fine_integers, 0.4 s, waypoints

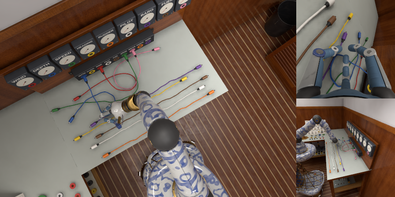R 549 189 902, 17 80 -58, 91 10 41, 21, tips 0 -19 146, 17 6 146, -16 10 146. Base. Camera 342 50 2018, 16 -9 -98, -50 -87 0
54851,18884,90223,-14749,-20253,-11837,2091,0,-1850,14574,1675,649,14641,-1593,1019,14565,0,0,0

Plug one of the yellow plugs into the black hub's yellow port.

55392,14923,92023,-18384,-18393,-12980,1940,0,-1752,14585,1575,749,14741,-1593,819,14665,-4,2,3
